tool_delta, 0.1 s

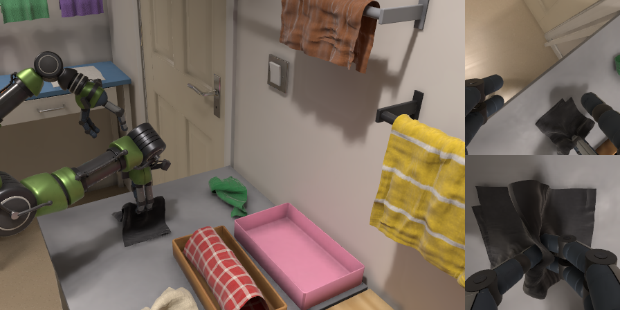R -231 732 1058, 0 100 0, 50 0 -87, 0, tips 0 -7 145, 12 6 146, -12 5 147. L -350 593 1251, 30 94 17, 95 -27 -19, 80, tips 0 49 145, 12 -48 147, -12 -47 147. Base. Camera 796, 1 47 88, 100 -2 0

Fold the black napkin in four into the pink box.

R500499473500500500500t500525485i500481490m500480489 L500500500500500500501
